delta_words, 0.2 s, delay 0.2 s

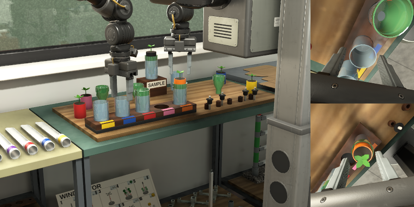R 85 351 1586, 0 100 0, 99 0 -11, 52. L -117 405 1456, 0 100 0, 75 0 -66, 62. Base. Camera 518, 0 29 96, 100 1 0

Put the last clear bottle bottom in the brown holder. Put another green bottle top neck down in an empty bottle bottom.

R right 19 up 26 away 49 cw 1 L left 23 up 36 away 52 tipaway 0 B500500500
